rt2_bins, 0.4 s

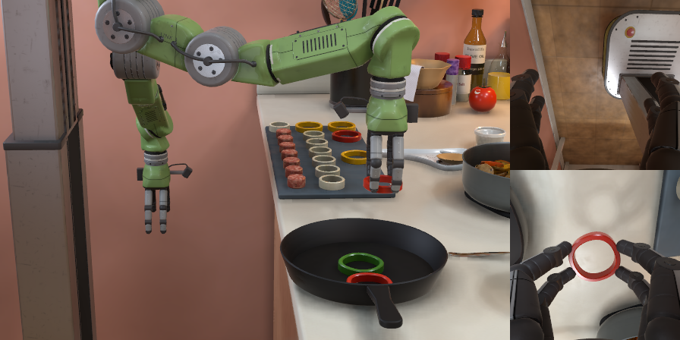R 537 -342 992, 0 1 -100, 10 99 1, 51, tips 18 -34 146, 18 33 147, -18 33 147, -18 -33 146. L 86 283 679, 0 0 -100, 0 -100 0, 126, tips 18 74 147, 18 -74 147, -18 -74 147, -18 74 147. Base. Camera 259 -1703 1455, 4 95 -31, 100 -4 0

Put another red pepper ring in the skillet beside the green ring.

0 124 50 128 129 129 184 183 128 128 128 128 128 128 128 128 128 128 128 128 128 128 128 128 128 128 0 128 128 128 128 128 128 128 128 128 128 128 128 128 128 128
